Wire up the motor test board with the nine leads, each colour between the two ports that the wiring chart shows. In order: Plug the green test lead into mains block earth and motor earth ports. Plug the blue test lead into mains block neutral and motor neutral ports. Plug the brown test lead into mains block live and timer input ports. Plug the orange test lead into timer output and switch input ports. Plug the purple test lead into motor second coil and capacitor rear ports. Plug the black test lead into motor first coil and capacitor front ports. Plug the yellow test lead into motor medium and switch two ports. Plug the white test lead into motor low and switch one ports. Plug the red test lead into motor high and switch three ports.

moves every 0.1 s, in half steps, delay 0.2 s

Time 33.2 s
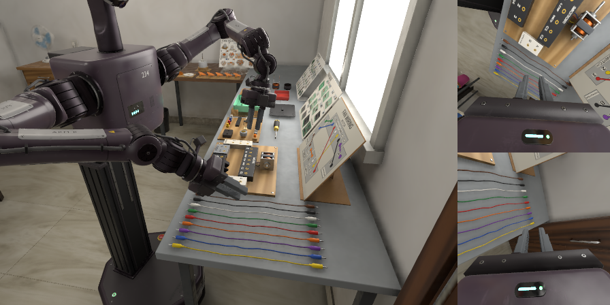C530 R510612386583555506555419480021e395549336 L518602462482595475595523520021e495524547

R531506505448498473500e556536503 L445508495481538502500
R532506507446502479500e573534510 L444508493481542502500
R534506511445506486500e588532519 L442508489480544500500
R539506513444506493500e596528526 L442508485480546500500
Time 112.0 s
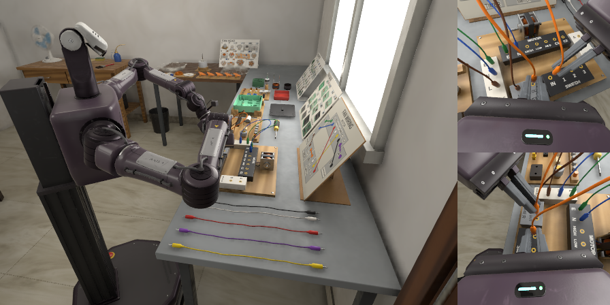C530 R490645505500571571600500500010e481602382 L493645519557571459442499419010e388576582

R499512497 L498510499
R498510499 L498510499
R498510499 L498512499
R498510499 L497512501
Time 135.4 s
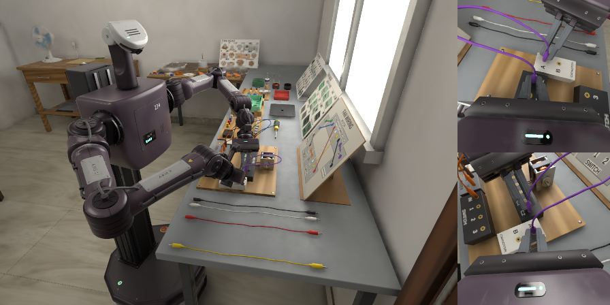C530 R510652458535570562587501450010e433603362 L516652473499570429400499500010e483587589

R497496499
hold
hold
R497500499 L498498501
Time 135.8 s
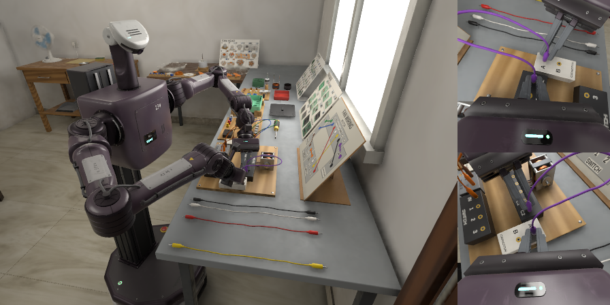C530 R510652458535571561587501450010e433603362 L516652473500571429400500500010e483587588

R497502499499500498510 L498502501500500500510
R497504499500500500507 L498502501500500500507
hold
hold
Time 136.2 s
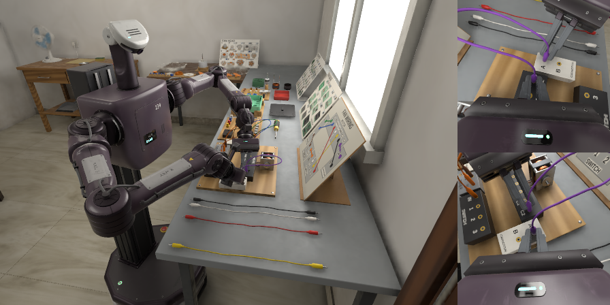C530 R510652458536571561586500450010e433603362 L516652473500570429400500500010e483587588

hold
hold
R495496498 L498496501
R489482485 L497490508
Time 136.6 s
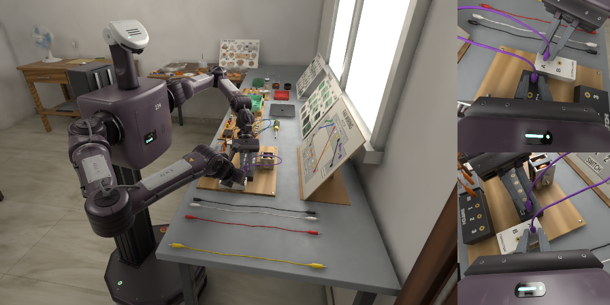C530 R510653458535571561586501450017e433603362 L516653473500571429400499500017e483587588

R481464471 L497478519
R471438454 L497460528
R464418444 L498442534
R464400444 L498420534
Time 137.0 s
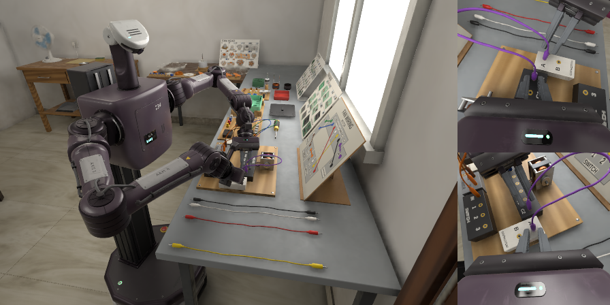C530 R507648454535571561586501450017e427599358 L516650476500571429400500500017e479587592

R470394452499500498500 L497404528501500502500
R479394468492494488500 L499390518503498512500
R489398485484486479500e494446501 L500382509508496523500
R498404495476480471500 L499382503513494534500
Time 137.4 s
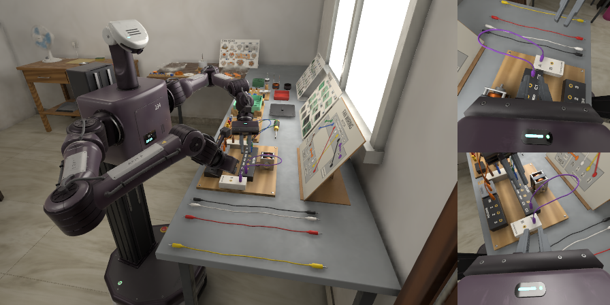C530 R500623442538571560587495451017e418590354 L516628483498571430400496499017e474587594

R499414498472478467500 L499390498514490540500e550440456
R497438499473480468500 L498418496514490536500
R496460500478484475500 L495448498512492527500
R496482502487490486500 L495476498507496516500
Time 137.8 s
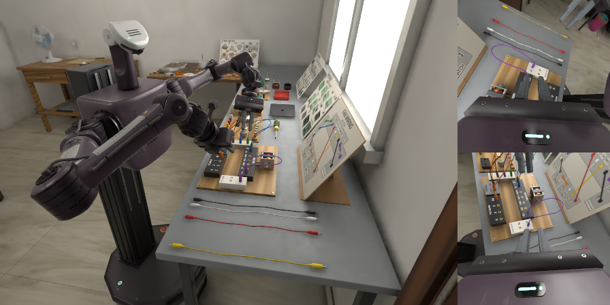C530 R500606441545572554589470466017e418580355 L517607484485574435404474492017e484576587

R498494501
L497498499501500502500
L497498499
hold
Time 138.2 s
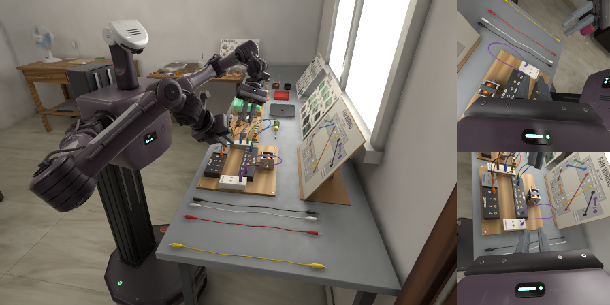C530 R500603441548572551588460474017e419578355 L516603483479575438407464488017e486573584

hold
hold
hold
R500500489493494490504 L494498496503496507504
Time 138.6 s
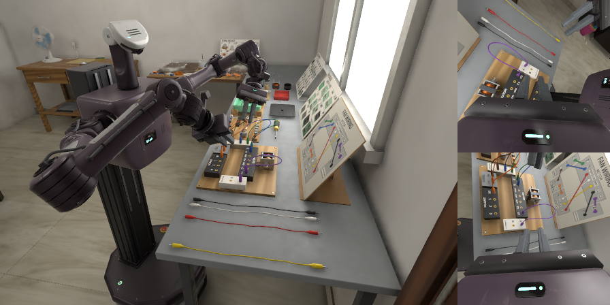C530 R500603441548572551588460474017e419578355 L516603483479575438407464488017e486573584

R503500477486486478500 L487498490507492515500
R509498465481480467500 L480498485512488521500
R513498457477476462500 L474500481514486527500
R522500446471476460500 L465500476518484529500e515476474
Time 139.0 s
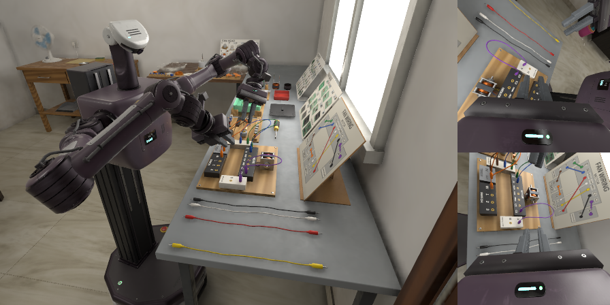C530 R501603438552570549584448484017e414580354 L515602482475576439411458483017e488572582

R530504440468476462500 L457500473519484529500e513472475
R544512437466478463500 L447498469521484528500
R557520437463478462500 L436498465522482530500
R573534443460480465500 L429500459526482530500
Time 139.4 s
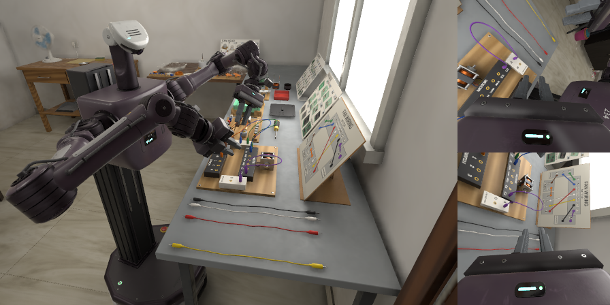C530 R507603426563563545566426512021e406583352 L507603476465577446425443466021e491567576

R587544450459482468500 L424502457528482529500
R597552463459484472500e553510511 L423514456529482526500
R601556477459486477500e566508516 L424528457529482526500
R604556493458486479500e581510525 L430540457530482524500
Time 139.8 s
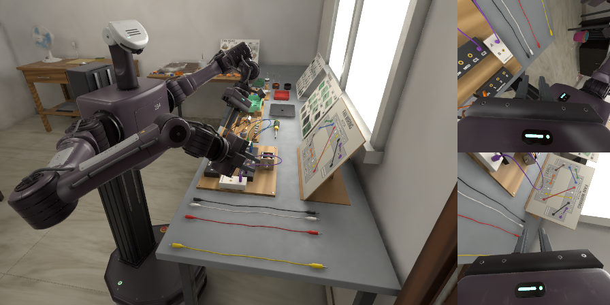C530 R525612414572558538541420544021e412586353 L491603467455578457445438444021e497565567

R604562506458488484500e592508535 L438552455532482523500
R600564519457488487500e597506544 L446564452534482522500
R594566528454488490500e597504555 L451576450536482521500
R584570537451486493500e599504565 L459584448539480520500
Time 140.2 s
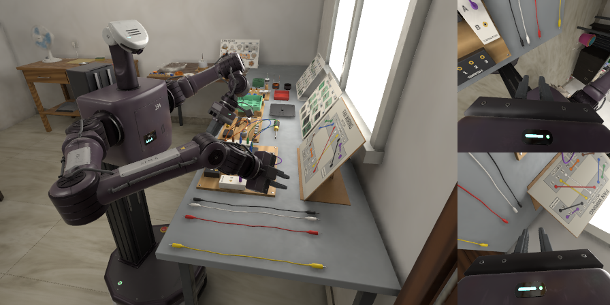C530 R548626413577558527525434571021e431588360 L477614457445578469465446424021e505568552

R574572539448484497500e593500575 L467592451544480520500
R558566536448484501500 L477592458545480517500
R540558530450484505500 L486588469544482515500
R519548522456484509500 L493574484539484513500
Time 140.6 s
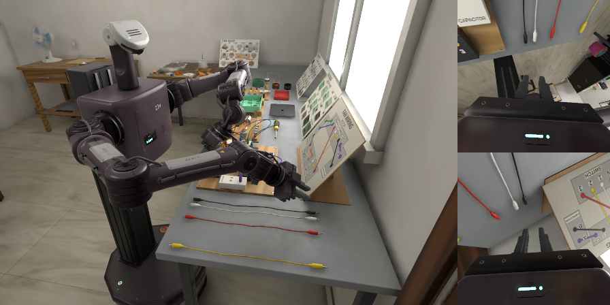C530 R567642419576563513513464593021e450588375 L469633445436576486485469406021e511574530

R505538511463486510500 L495562494533488509500
R500530504475492507500 L497550499522492505500e493514455
R497524503485496505500 L498540501514496502500
R496514502 L498522501
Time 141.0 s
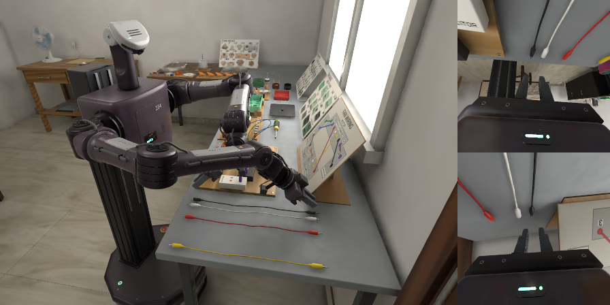C530 R571653423572570501503495600021e458586385 L468649441430571500497496400021e510580516

hold
hold
hold
hold
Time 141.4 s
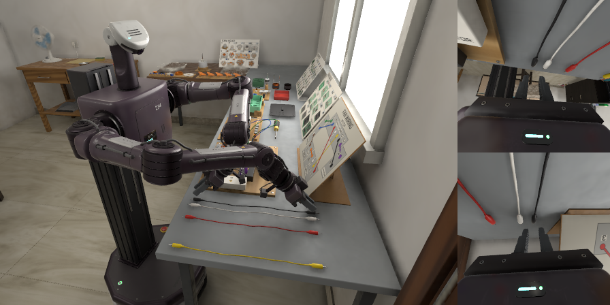C530 R571656423571571499502500600021e458587387 L468653441429571502498500400021e510581514

R499498503
L499500503
R497498503
hold
R498498501
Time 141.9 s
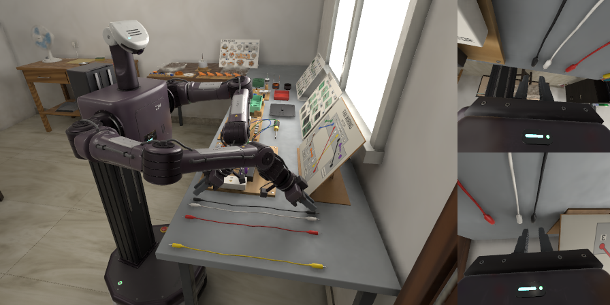C530 R571656423571571499502500600021e459587387 L468653442429571502498500400021e510581515

hold
R498500501 L498502501500498500500
R499510498498508501500 L499514503
R498520496497514499500 L497526503
R499524498499512498500 L497534503
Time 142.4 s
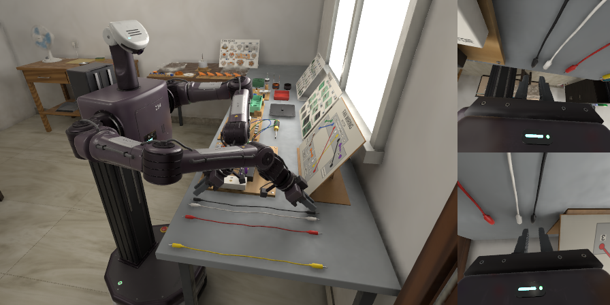C530 R571657423570571497505500600021e459587388 L468655442429571501499500400021e510582515

R499524498500508500500 L498534501
R497520499 L498528501
R497512499 L498520501
R498504501 L498510501
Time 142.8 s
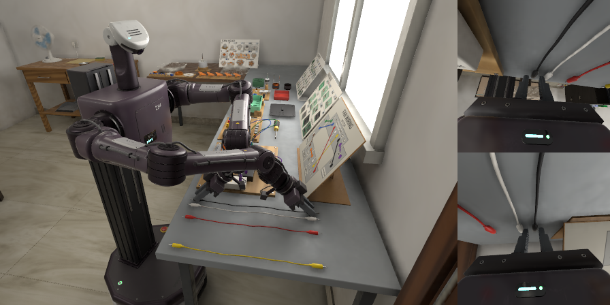C530 R571662422570571492511500599021e460590390 L468662442429571501499500400021e510586514

hold
R496500502
R497500499500500500479 L498502501500500500479
hold
hold
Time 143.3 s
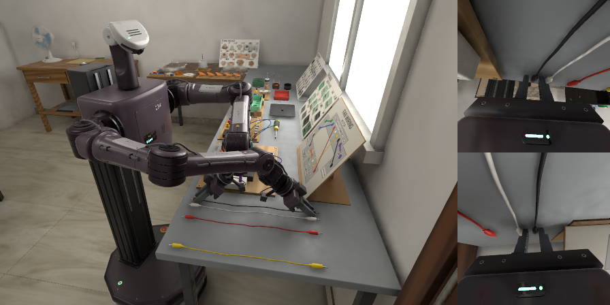C530 R571663423570571492511500599021e460591390 L468663442429570501498500400021e510586514

hold
hold
L496502502
hold
hold
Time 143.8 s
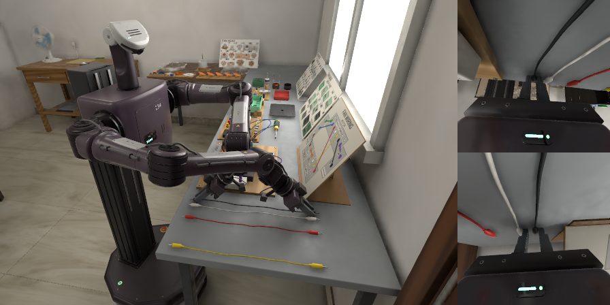C530 R571663423570571492511500599021e460591390 L468663442429570501499500400010e510586514

hold
hold
hold
hold
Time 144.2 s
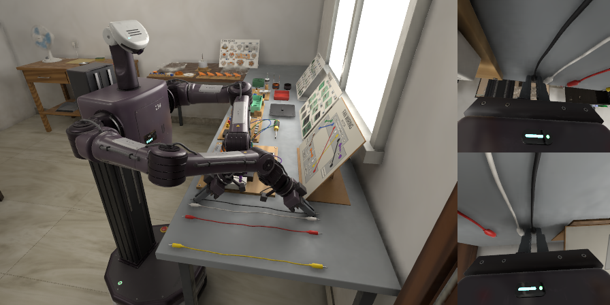C530 R571663422570571492511500599010e460591390 L468663442429570501499500400010e510586514

R498482501507506501500 L496470502493502494500
R496464500519510503500 L496436502484506489500
R491450495534518502500 L501416506472512482500
R485448485544526506500 L503412512463516477500
R474444477550528508500 L507410516461518471500
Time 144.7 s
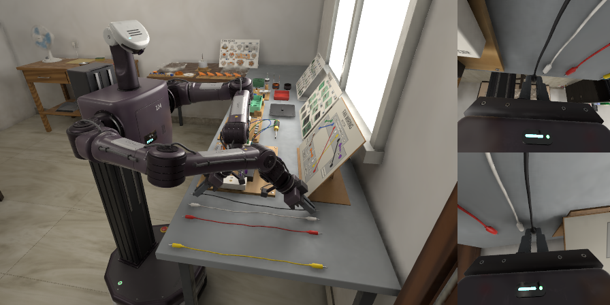C530 R570657422568573496519487597010e459590387 L468652442435576495493488401010e511580521

R465442470552528509500 L513408520461520471500e486438572
R452440462551528510500 L521404521463524471500e481440570
R443436460550530513500 L528402523465524470500e477450567
R430432461550530515500 L538406520466524469500e473454562
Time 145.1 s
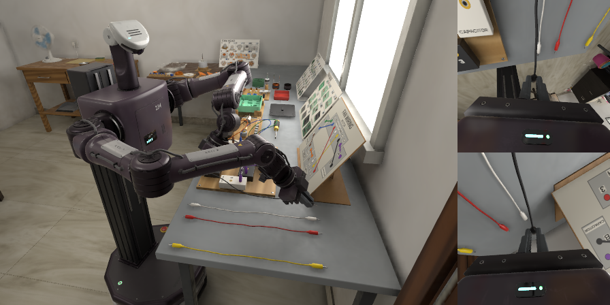C530 R563644415564576511541454579010e451589376 L472631447452585480473464411010e508567537

R416428465550530515500 L547408516469526470500
R405428470549530516500e427494445 L557416510472526471500
R397428476549528517500 L568424500472526471500
R391428487548528520500 L575440491474526472500
